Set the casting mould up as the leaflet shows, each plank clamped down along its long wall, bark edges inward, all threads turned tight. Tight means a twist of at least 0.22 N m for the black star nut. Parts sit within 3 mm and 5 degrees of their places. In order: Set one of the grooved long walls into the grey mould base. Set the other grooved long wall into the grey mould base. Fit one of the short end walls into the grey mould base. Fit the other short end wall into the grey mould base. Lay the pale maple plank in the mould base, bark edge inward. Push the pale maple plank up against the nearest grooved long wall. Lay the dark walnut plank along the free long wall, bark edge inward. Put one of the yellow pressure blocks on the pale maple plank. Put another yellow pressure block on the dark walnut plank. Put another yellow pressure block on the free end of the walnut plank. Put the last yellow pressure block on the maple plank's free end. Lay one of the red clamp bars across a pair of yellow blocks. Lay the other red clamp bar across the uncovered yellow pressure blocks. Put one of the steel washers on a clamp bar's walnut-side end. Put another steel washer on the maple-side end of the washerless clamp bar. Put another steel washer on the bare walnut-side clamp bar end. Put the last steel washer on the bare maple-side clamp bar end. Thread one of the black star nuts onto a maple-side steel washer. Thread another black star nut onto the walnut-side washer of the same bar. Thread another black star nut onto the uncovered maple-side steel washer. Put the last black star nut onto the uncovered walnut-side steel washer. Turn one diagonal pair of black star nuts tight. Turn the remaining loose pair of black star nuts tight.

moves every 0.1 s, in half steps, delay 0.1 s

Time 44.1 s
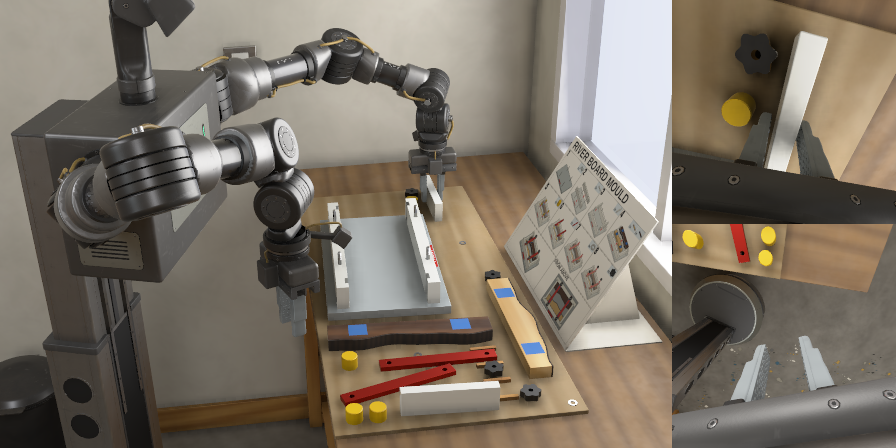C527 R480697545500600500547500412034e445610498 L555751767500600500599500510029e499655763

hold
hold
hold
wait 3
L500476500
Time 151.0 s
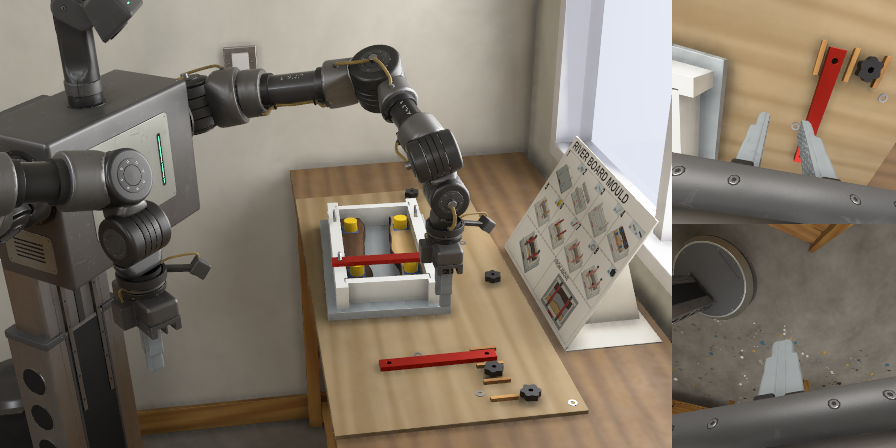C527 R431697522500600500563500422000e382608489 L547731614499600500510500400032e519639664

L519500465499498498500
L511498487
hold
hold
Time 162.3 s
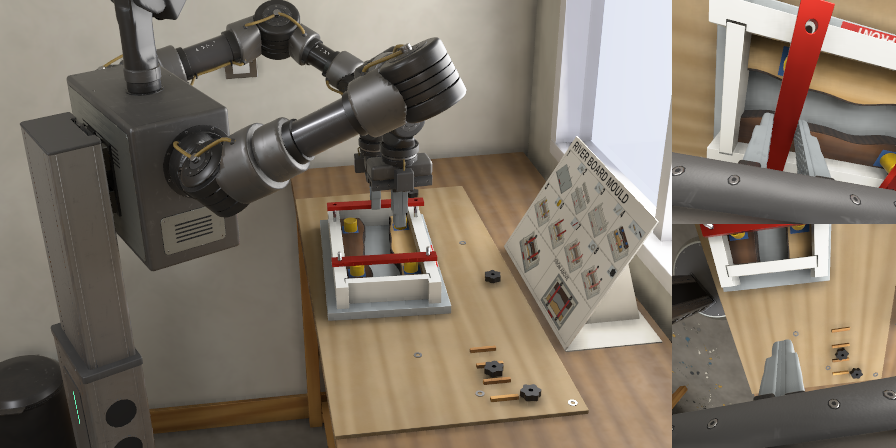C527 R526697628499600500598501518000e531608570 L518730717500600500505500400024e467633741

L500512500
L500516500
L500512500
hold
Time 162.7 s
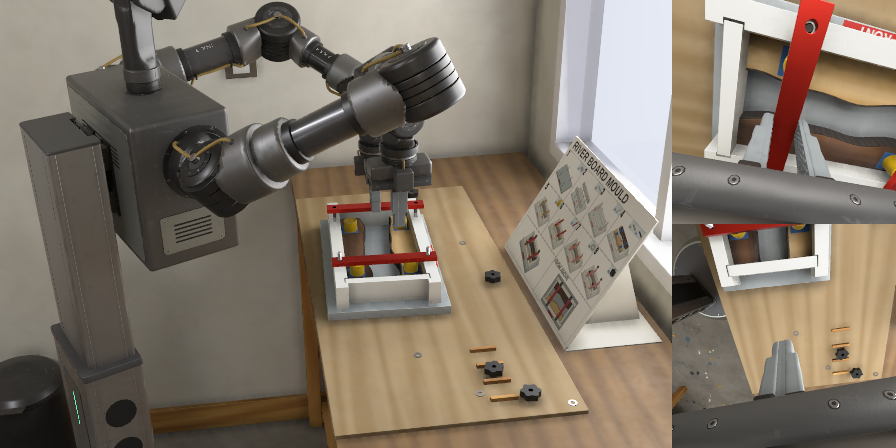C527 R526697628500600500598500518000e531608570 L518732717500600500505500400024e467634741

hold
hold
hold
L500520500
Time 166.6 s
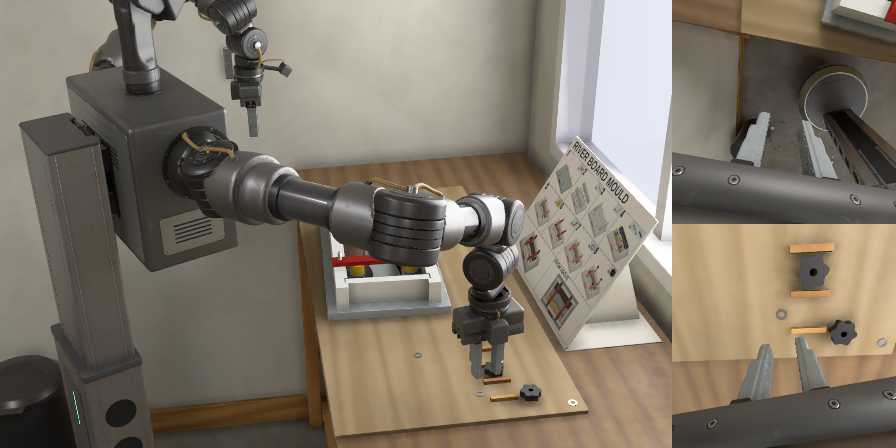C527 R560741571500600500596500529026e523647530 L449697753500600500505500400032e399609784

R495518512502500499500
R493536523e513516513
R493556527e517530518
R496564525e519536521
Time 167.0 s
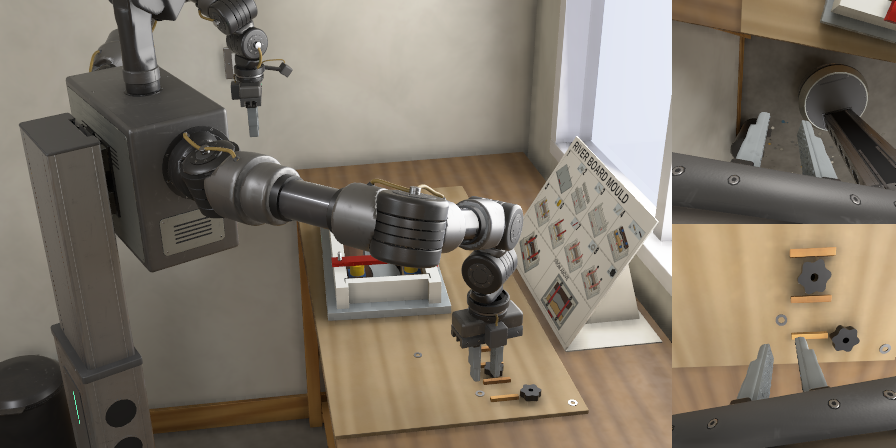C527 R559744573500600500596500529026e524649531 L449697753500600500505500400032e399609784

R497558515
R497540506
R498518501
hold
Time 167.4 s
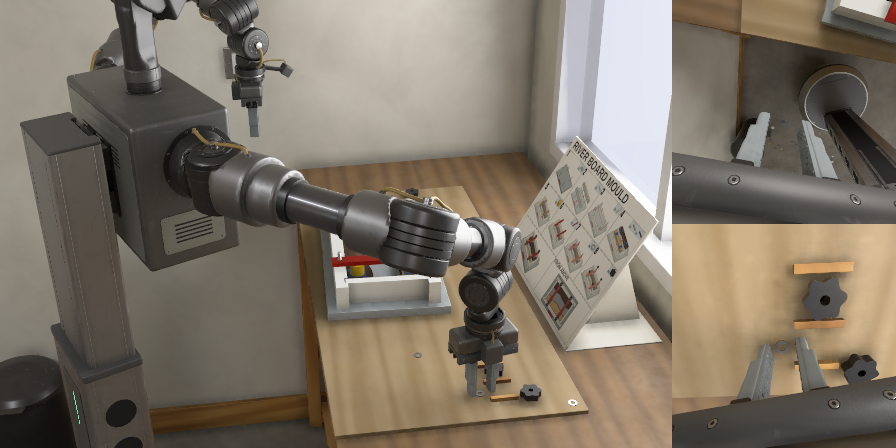C527 R559755577500600500596500529026e527654535 L449697753500600500505500400032e399608784

R500502500
hold
hold
R500502500500500500474
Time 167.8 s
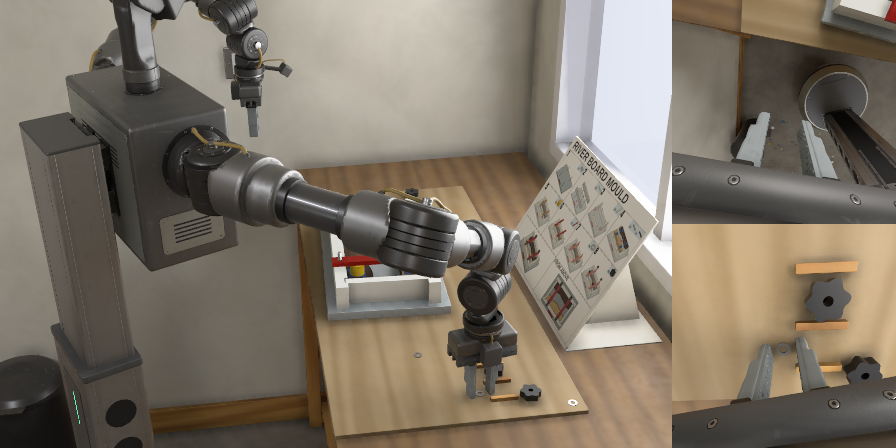C527 R558756577500600500596500529026e527654535 L449697753500600500505500400032e400608784

hold
hold
hold
hold
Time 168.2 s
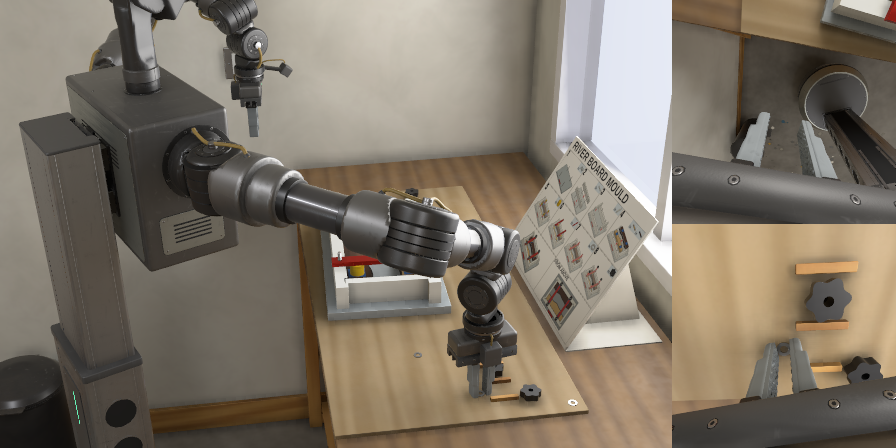C527 R558756577500600500596500529014e527654535 L449697753500600500505500400032e400608784

hold
R499472503
R494446513500496500500
R477440551500488500500
R457454588500480500500
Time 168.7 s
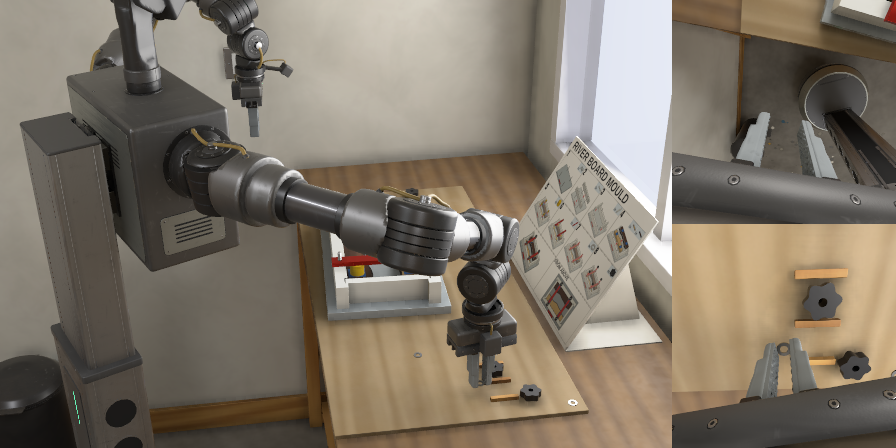C527 R558749578500600500595500531014e527653534 L449697753500600500505500400032e399608784

R449466614500476500500
R446474620499474503500e547478576
R447478619499474503500e549476592
R446478618501474502500e546476601
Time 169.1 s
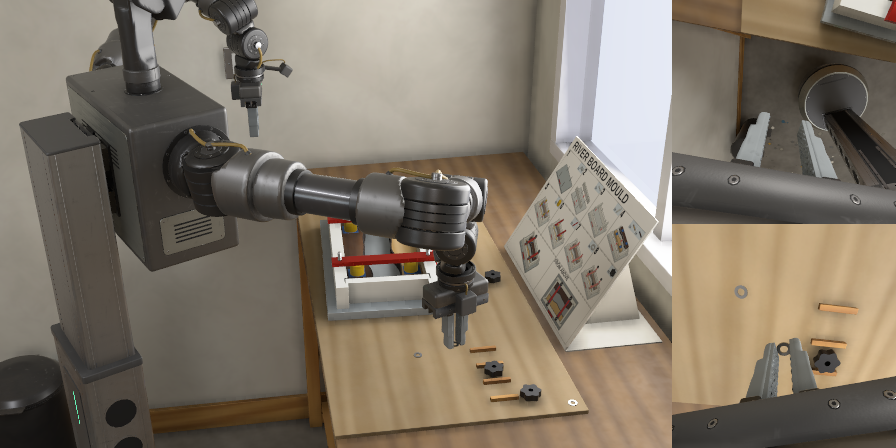C527 R548743600500600500589500546014e533649544 L449697753500600500505500400032e399608784

R445476619500474500500
R445476619500474500500
R443476620501474502500
R445476619501474502500
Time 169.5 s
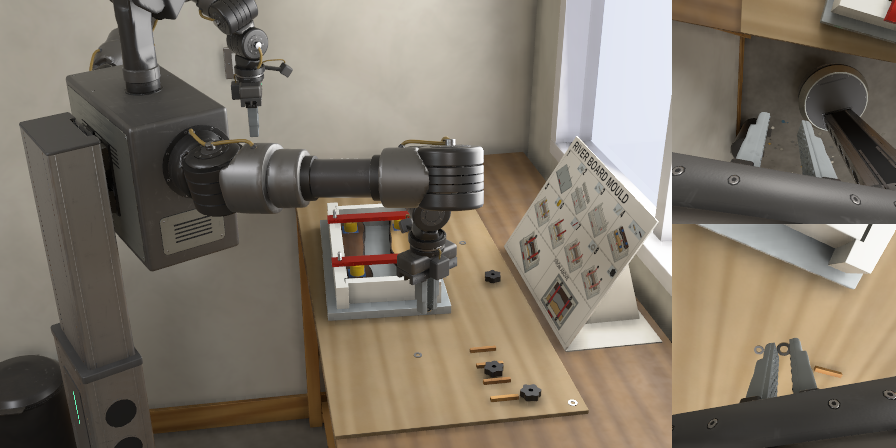C527 R537738623500600500579500561014e542645566 L449697753500600500505500400032e400608784

R446476618500474500500
R445476619500474500500e506474631
R445478619503476501500e490454636
R446478618502476499500e480456635
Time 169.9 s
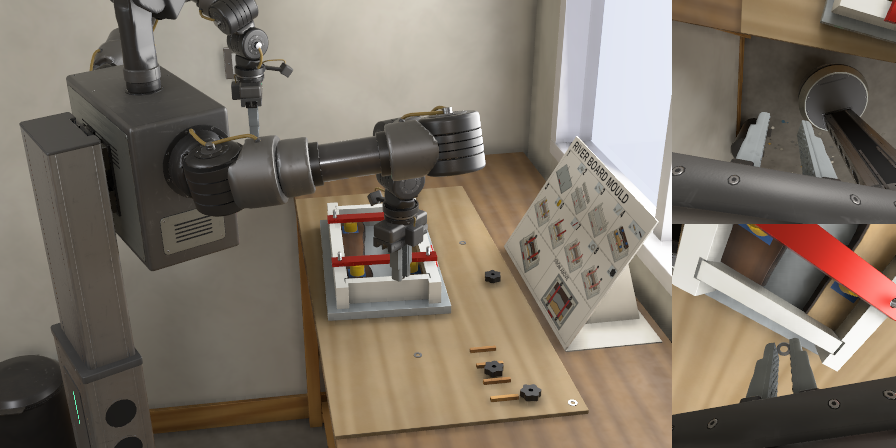C527 R526734647500600500567500574014e545642591 L449697753500600500505500400032e400608784

R449478614500476500500e475468624
R449480607501476502500
R453482602501476502500
R456484595500478500500
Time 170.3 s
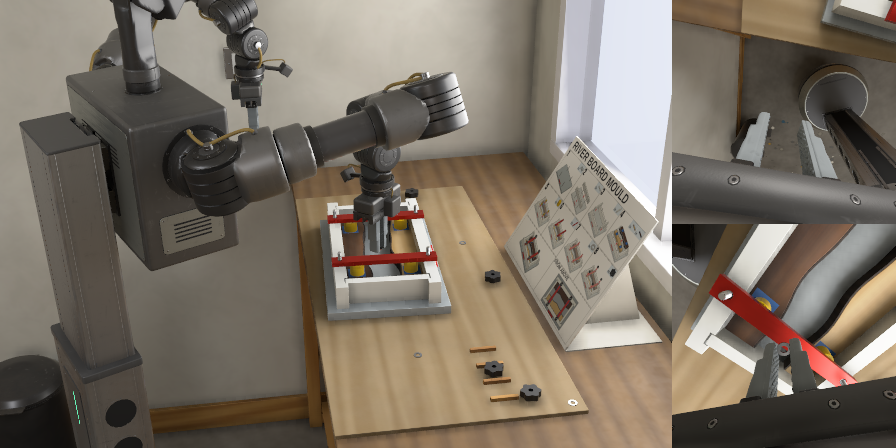C527 R516729669500600500554500584014e540635616 L449697753500600500505500400032e400608784

R456482595500480500500
R455482596502480499500
R455482596502480499500
R456482595502478499500
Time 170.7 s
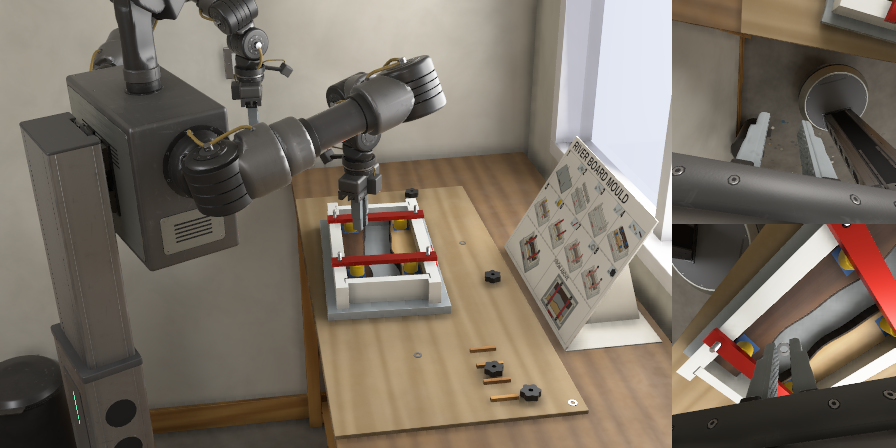C527 R507726688500600500541500591014e532633635 L449697753500600500505500400032e400608784

R460482589500480500500
R463486580500482500500
R465488574501484502500
R467488570503484501500
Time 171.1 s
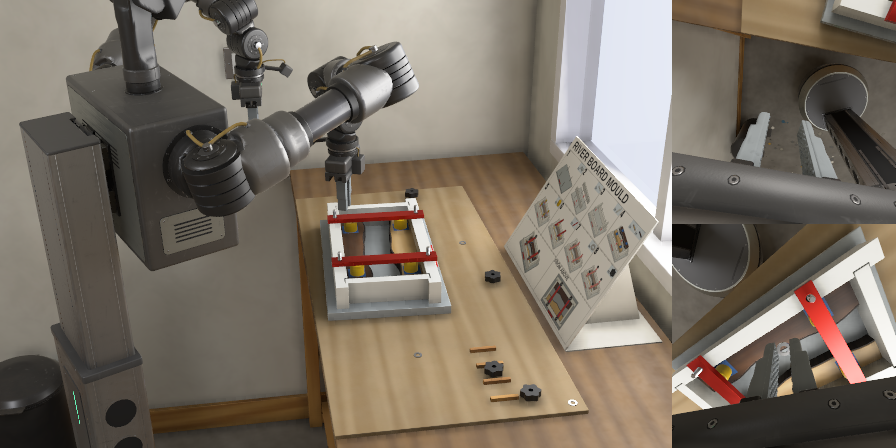C527 R500723705500600499529501596014e522632651 L449697753500600500505500400032e400608784

R474492557502488499500
R480500542502490499500
R491506524
R496510509500498500500
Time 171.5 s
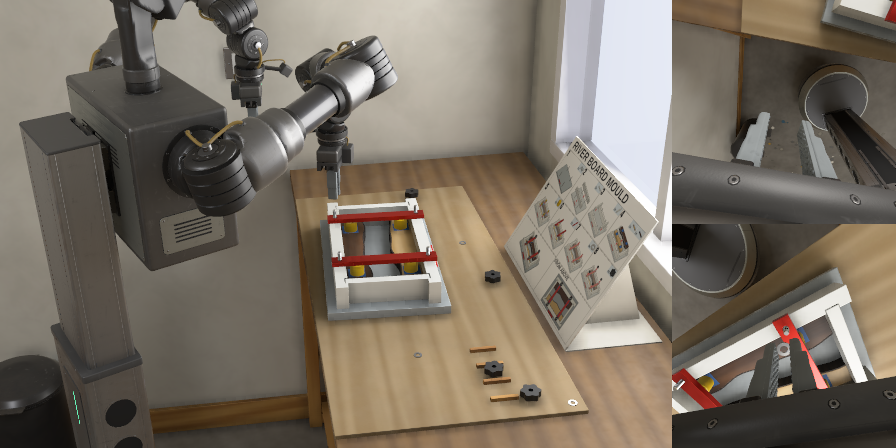C527 R495722716500600500521500598014e512631660 L449697753500600500505500400032e400608784

R500510500
R501510497
R502510499
R500508500
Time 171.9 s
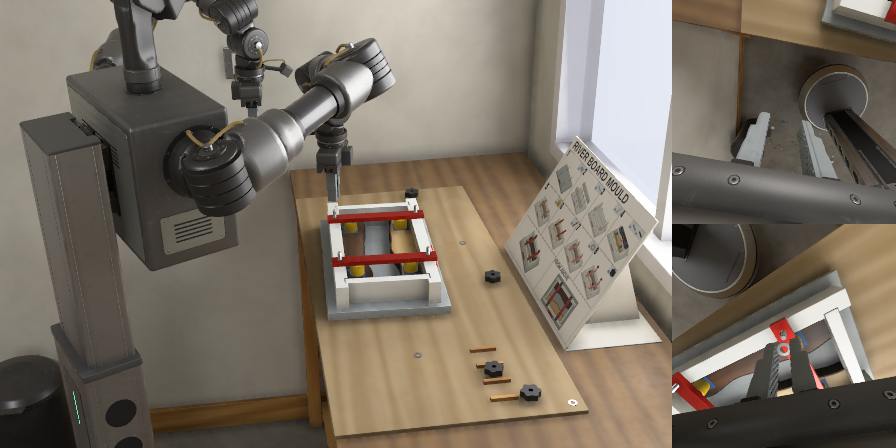C527 R495724716500600500521500598014e511633661 L449697753500600500505500400032e400608784

hold
R499502498
hold
hold
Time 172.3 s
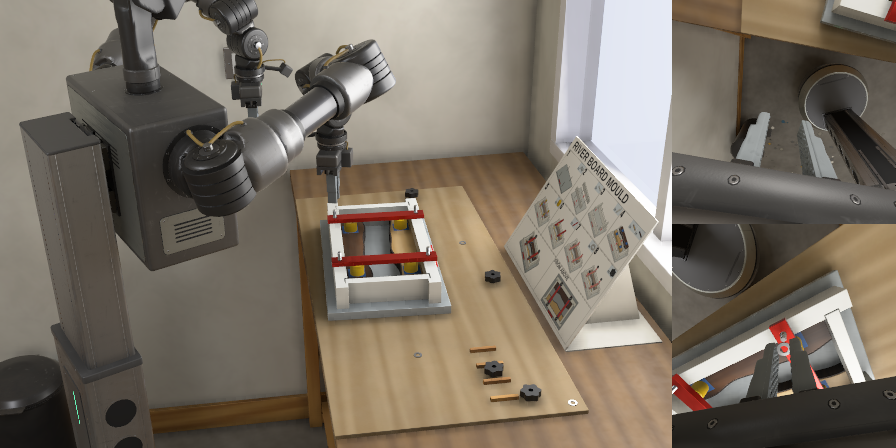C527 R495725716500600500521500598014e511634661 L449697753500600500505500400032e400608784

hold
R500508500
R500514500
R500520500
R502518499
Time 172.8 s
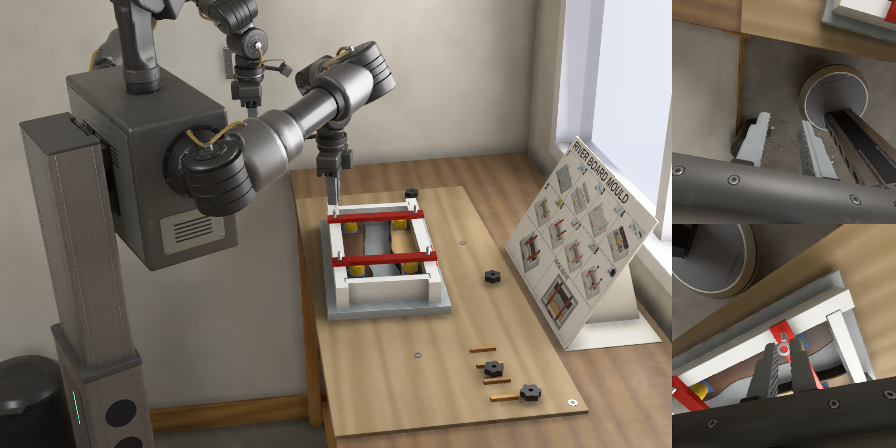C527 R494727716500600500521500598014e512635662 L449697753500600500505500400032e400608784

R502518499
R499518498
R499518498
R500516500
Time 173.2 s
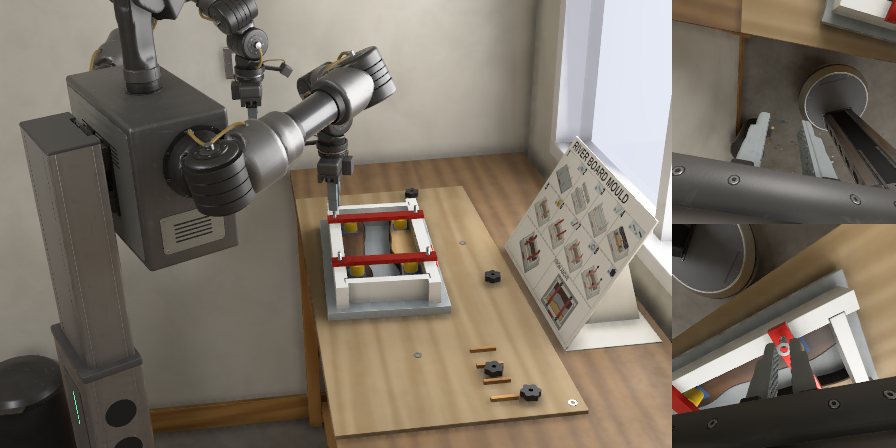C527 R495730716500600500521500598014e512637662 L449697753500600500505500400032e400608784

R500510500
R500504500
hold
hold
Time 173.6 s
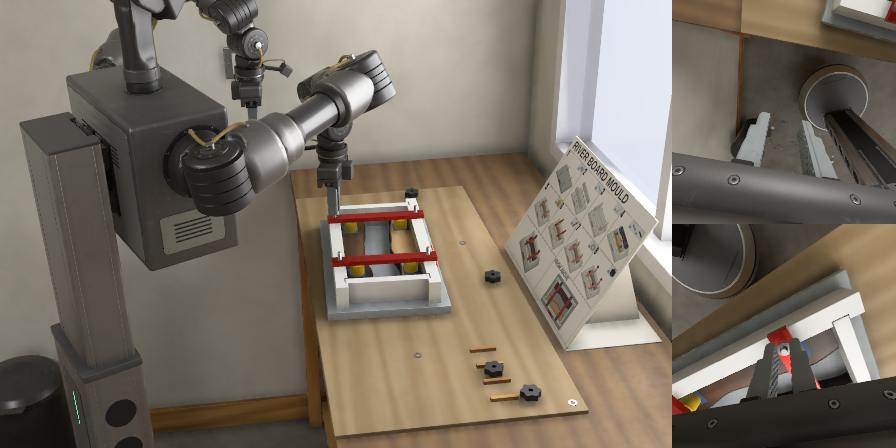C527 R495732716500600500521500598014e512639662 L449697753500600500505500400032e400608784

R500512500
R500522500
R500522500
hold
hold
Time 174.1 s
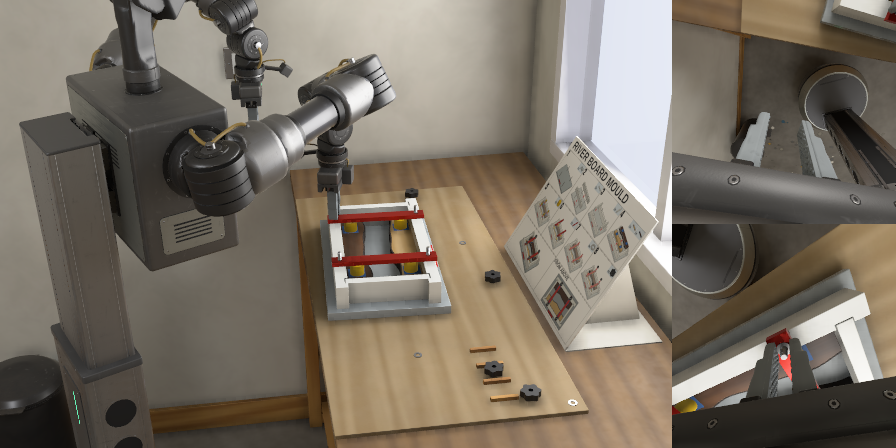C527 R495735716500600500521500598014e512641663 L449697753500600500505500400032e400608784

R499502498500500500510
R499502498500500500509
hold
hold
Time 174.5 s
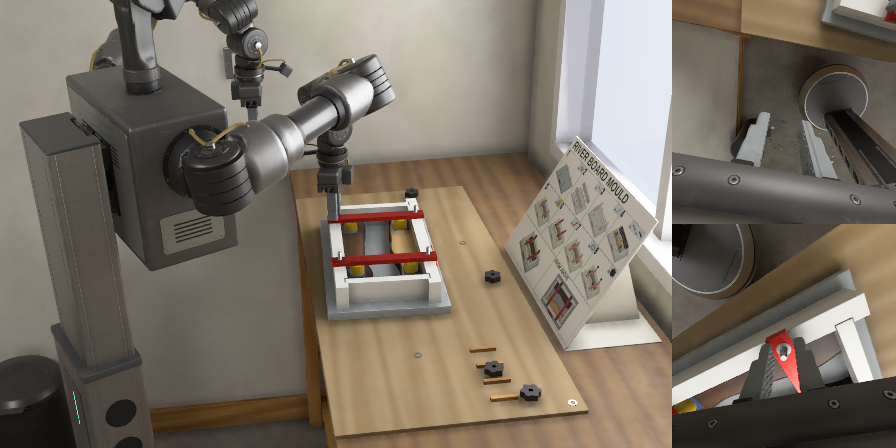C527 R495735716500600500521500598023e512641663 L449697753500600500505500400032e400608784

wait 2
R502470499
R505442492500504500500
R527440459500520500500
R552470418500536500503
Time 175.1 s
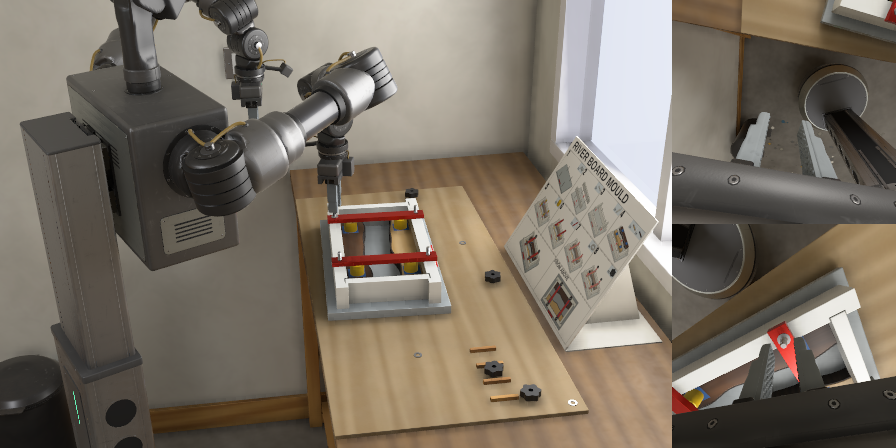C527 R495729715500600500523500597023e512637662 L449697753500600500505500400032e400608784

R570494391500548500500
R576506385501552502500
R576512385499554503500e575504391
R575514386498554501500
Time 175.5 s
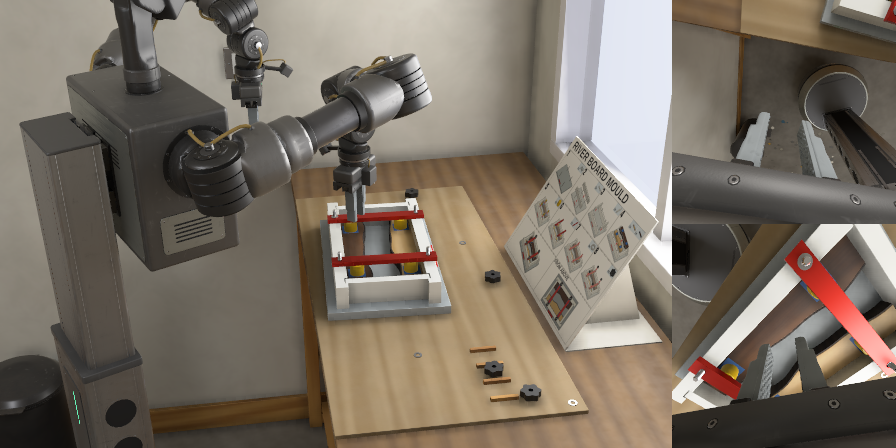C527 R509727695500600501553499585026e527635645 L449697753500600500505500400032e399608784

R571512388499552498500
R570510387500552500500
R575512386500554500500
R576512385498552501500
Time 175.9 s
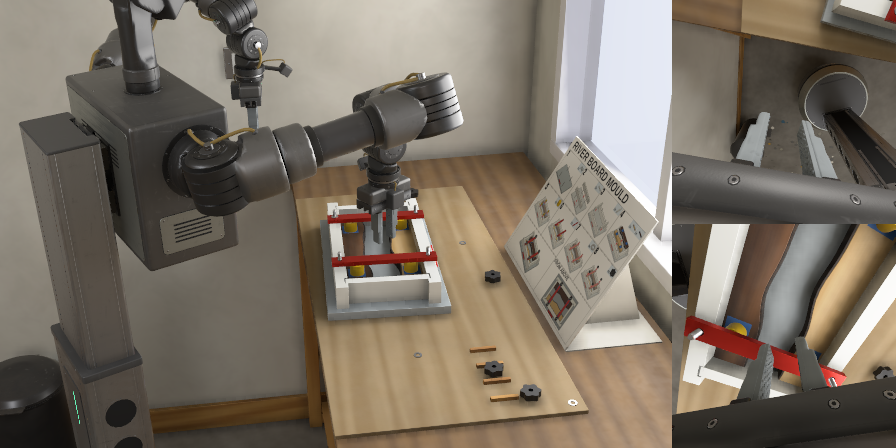C527 R523729673500600501580499560026e539637622 L449697753500600500505500400032e399608784

R575512386498552501500
R573512387500552500500
R571512388499554498500e508510384
R572512386499554498500e499508389
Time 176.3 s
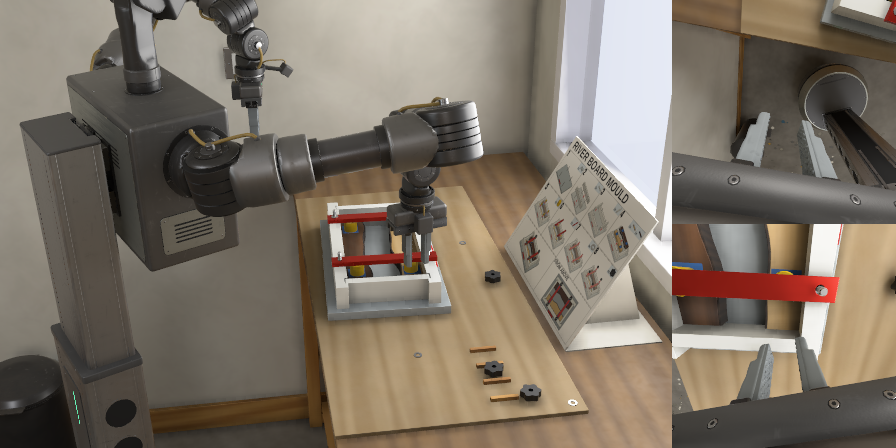C527 R538732650500600501596500528026e544640597 L449697753500600500505500400032e399608784

R575510386500552500500e493508393
R575512386500552500500
R576512388500552500500
R575512386500554500500
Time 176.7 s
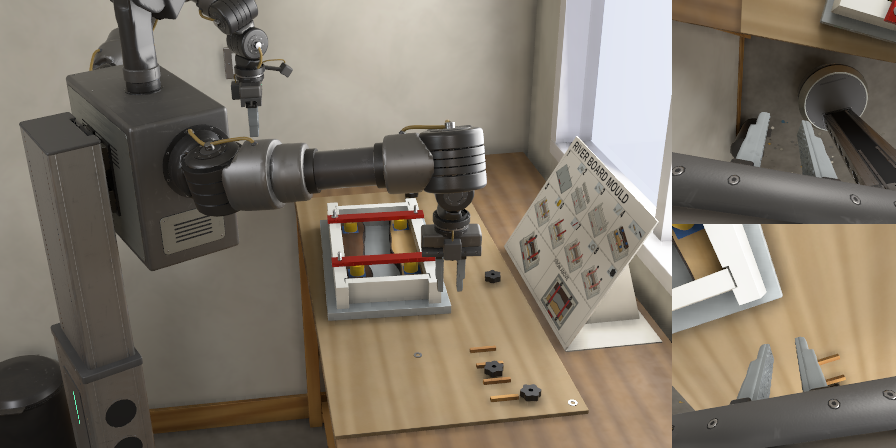C527 R550734631500600501600500497026e544642575 L449697753500600500505500400032e399608784

R573512387500552500500
R573512387499552498500
R573512387497552499500
R573512387497552499500e481508453
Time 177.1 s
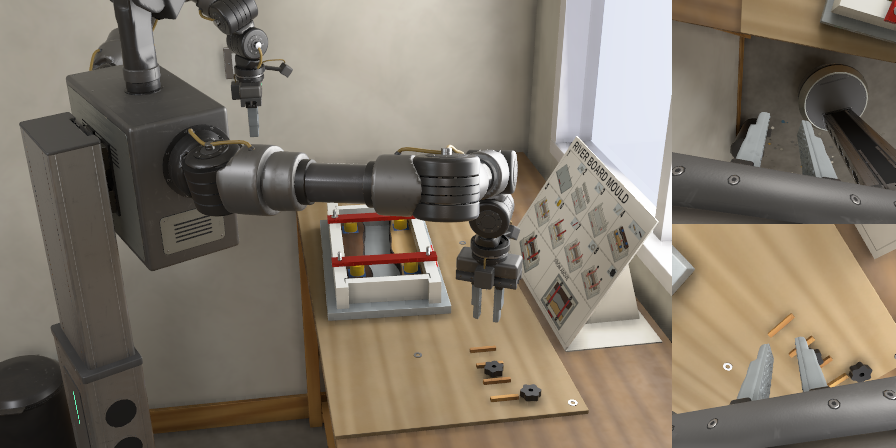C527 R567737606500600501590500457026e539645558 L449697753500600500505500400032e400608784

R575512386500554500500e484508461
R576510388500554500500e488508472
R574510389499552498500e494510485
R573510392499550498500
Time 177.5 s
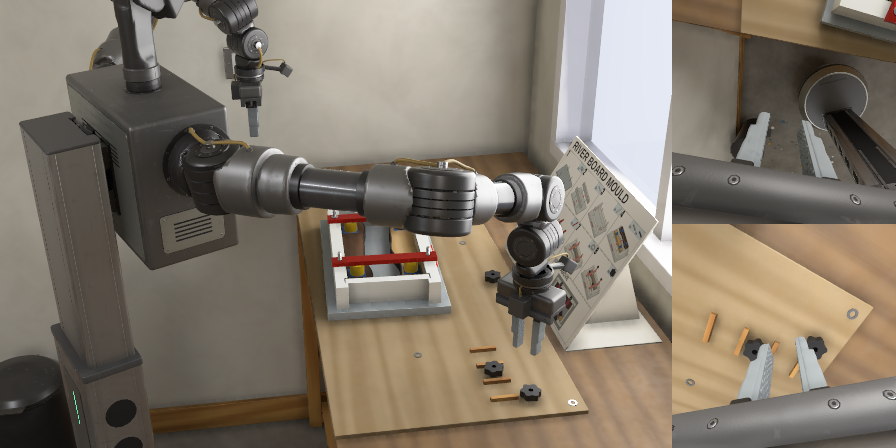C527 R581739583499600501569501428026e536647550 L449697753500600500505500400032e400608784

R563508407499544498500
R548508428499534498500
R526504461499518498500
hold
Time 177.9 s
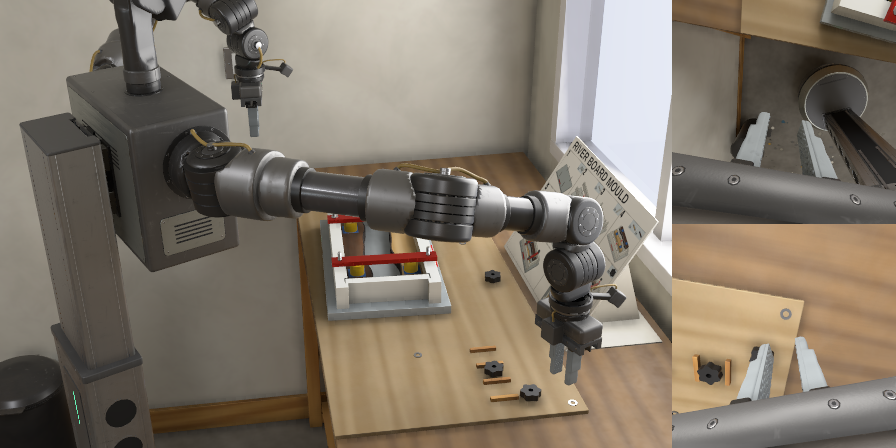C527 R593741566500600500547500412026e537650551 L449697753500600500505500400032e399609784

hold
hold
hold
R510520506
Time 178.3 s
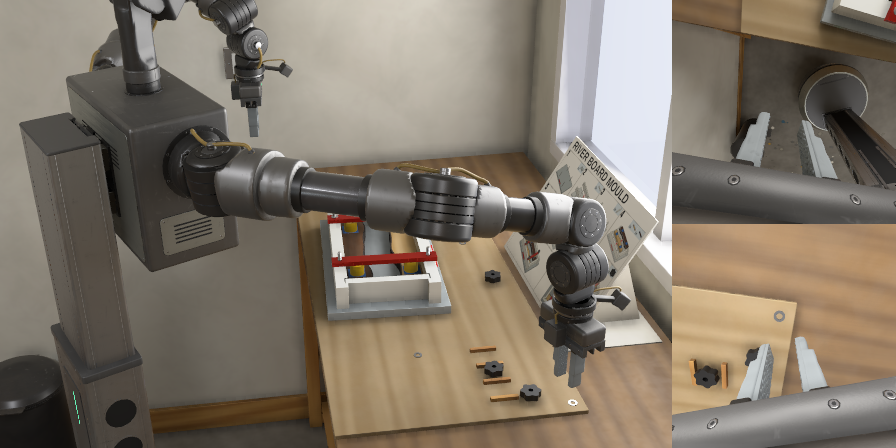C527 R593741565500600500546500411026e537651551 L449697753500600500505500400032e399609784

R518540510
R520558514498500501500
R520564514
R513556511
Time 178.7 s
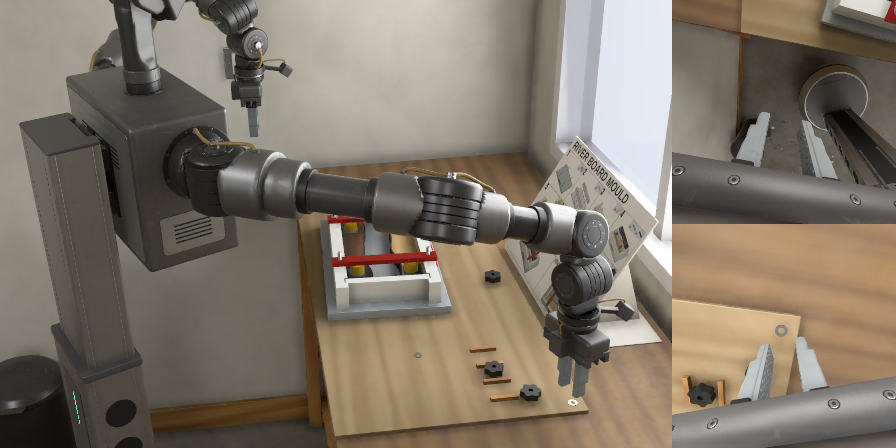C527 R596749567500600500546500411026e539655557 L449697753500600500505500400032e399609784

R505540504
R500520500
R499506498
hold
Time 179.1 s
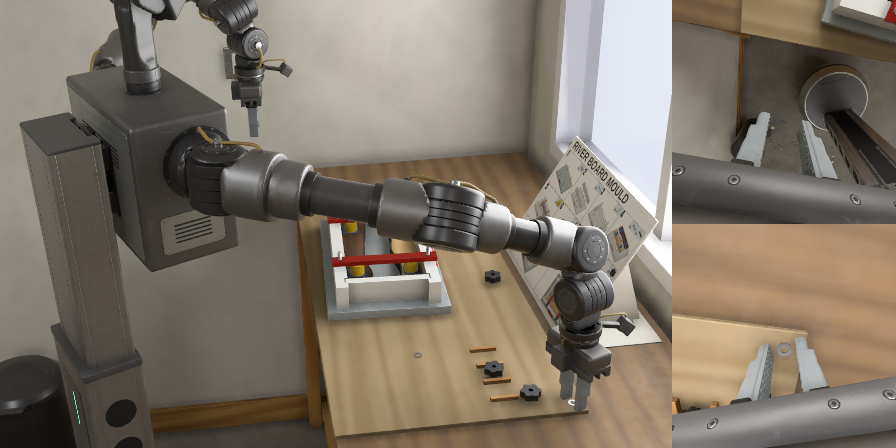C527 R597756568500600500546500411026e541660562 L449697753500600500505500400032e399609784

hold
R500504500500500500474
hold
hold
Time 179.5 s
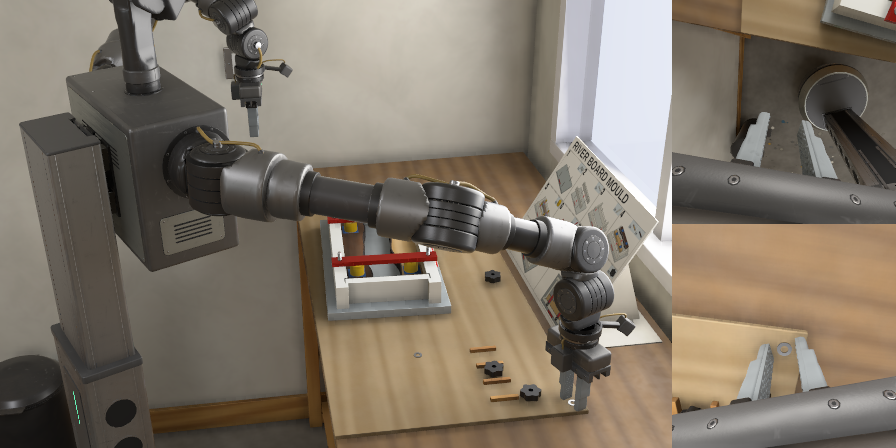C527 R597756568500600500546500411026e541661562 L449697753500600500505500400032e399609784

hold
hold
hold
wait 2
R494476510
